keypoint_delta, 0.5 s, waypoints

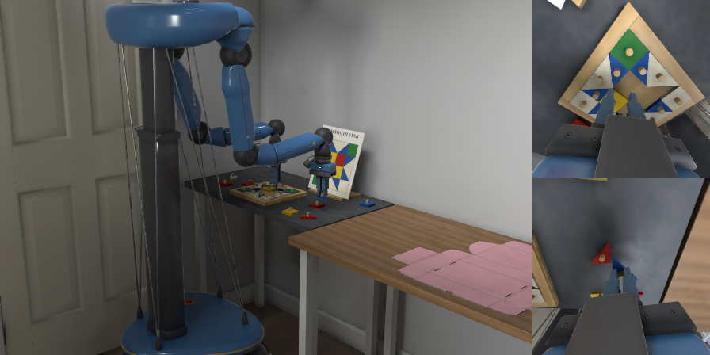R 221 738 2504, 1 100 -1, 81 -1 -59, 11. L 41 746 2726, 0 100 0, -32 0 -95, 26. Base. Camera 810, 0 26 97, 100 0 0

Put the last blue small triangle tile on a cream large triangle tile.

R346501613508500496489501507 L415501604507500497492500501 B500500500
